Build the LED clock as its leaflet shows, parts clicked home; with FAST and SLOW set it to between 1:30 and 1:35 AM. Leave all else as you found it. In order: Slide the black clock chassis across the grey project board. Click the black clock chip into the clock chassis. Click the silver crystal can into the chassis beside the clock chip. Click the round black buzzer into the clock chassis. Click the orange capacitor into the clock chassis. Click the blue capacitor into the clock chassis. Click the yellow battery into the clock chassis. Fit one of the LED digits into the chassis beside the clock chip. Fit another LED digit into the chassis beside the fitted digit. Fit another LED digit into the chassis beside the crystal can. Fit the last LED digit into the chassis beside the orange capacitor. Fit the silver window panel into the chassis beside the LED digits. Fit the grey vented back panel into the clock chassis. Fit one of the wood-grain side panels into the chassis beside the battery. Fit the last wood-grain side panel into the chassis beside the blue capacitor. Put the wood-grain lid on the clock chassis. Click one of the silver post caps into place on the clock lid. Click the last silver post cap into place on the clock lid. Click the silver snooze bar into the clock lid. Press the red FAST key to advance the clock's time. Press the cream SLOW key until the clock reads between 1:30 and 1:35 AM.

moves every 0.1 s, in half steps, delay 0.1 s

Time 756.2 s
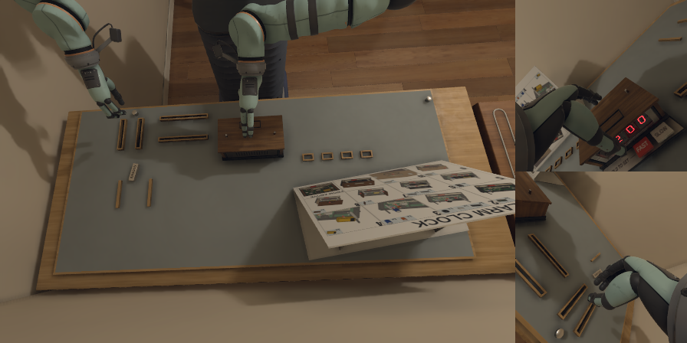C575 R403632332500600501513501401016t513525605i518554605m503554605e350569406 L485639324494599485497515599081t513507604i520412605m506412606e560582362

L520470506t500487500i500512500m500511500
L538474509502502499500t500488500i500511500m500511500
L562482514t500487500i500511500m500512500
L583490517503502501500t500492500i500511500m500512500
L598494518504504500500t500495500i500510500m500511500e586486549
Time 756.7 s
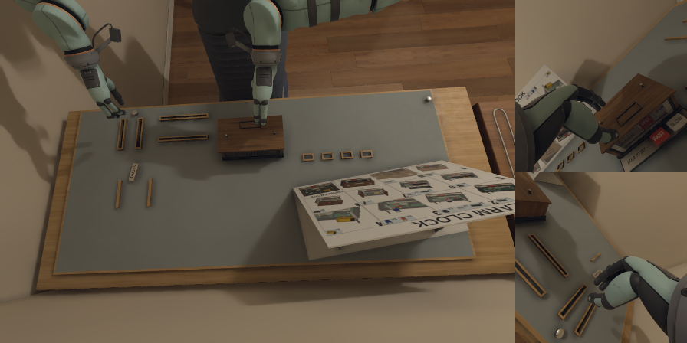C575 R403632331500600501513501401016t513525605i518554605m503554605e350569406 L496633326494599486498514599042t513486605i520431606m506431606e569577365

L603496519503504498500t500497500i500505500m500506500e590482560
L604498521503504498500m500502500
L604498521503504498500t501486497i500506499m500506498
L603498519503502498500t500499500i500502500m500502500
L603498519503502498500
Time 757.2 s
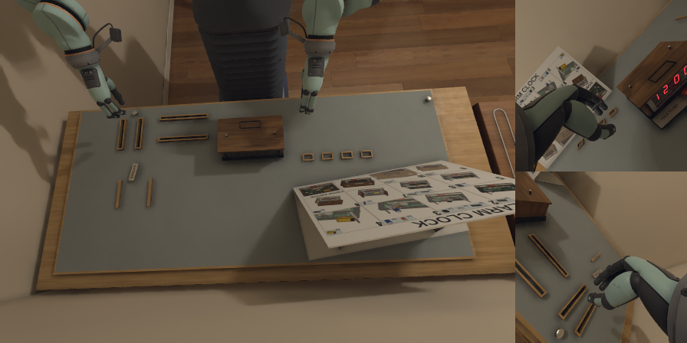C575 R404632332500600501513501401016t513525605i518554605m503554605e350569406 L524633331494599489502511599023t513476603i520441605m506441605e593573383

L603498519505502497500
L601498520503504498500m500499500
L601498520503504498500
L603498519503502498500t500501500
L603498519503502498500
